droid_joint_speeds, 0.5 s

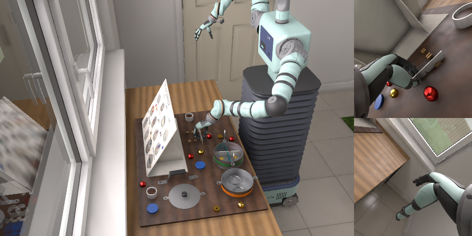R joints 17 138 -44 136 71 -13 63, 333 -417 1059, 0 0 -100, 100 0 0, 81, tips 13 -10 103, 18 89 104, 3 90 105. L joints 44 63 -67 103 44 -58 86, 489 275 835, 0 0 -100, -100 0 0, 13, tips 13 -27 104, 20 -52 105, 5 -52 105. Torso joints 304. Base. Camera 742 1561 1954, -8 -79 -61, -99 14 -4

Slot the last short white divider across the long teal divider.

[0.00, 0.00, 0.00, 0.00, 0.00, 0.00, 0.00, 0.00, 0.000, 0.000, 0.000, 0.000, 0.000, 0.000, 0.000, 0.000, 0.000, 0.00, 0.00, 0.00, 0.00, 0.00, 0.00, 0.00, 1.00, 0.000, -0.017, 0.000, 0.000, 0.016, 0.000, 0.000, 0.017, 0.000, 0.000, 0.000, 0.000, 0.000]
